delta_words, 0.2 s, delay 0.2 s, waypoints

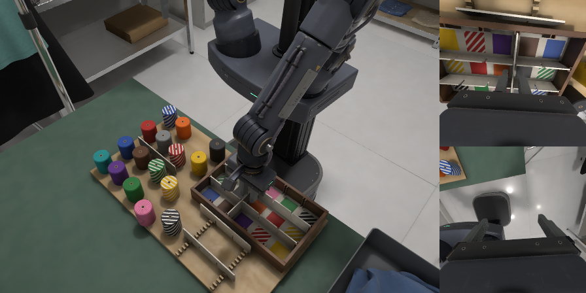R -213 519 1030, 0 100 0, -66 0 75, 110. L 64 728 466, 0 100 0, -73 0 68, 20. Base. Camera 780, -1 76 65, 100 1 0

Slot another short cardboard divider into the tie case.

R right 0 L left 1 up 34 near 1 B499500500
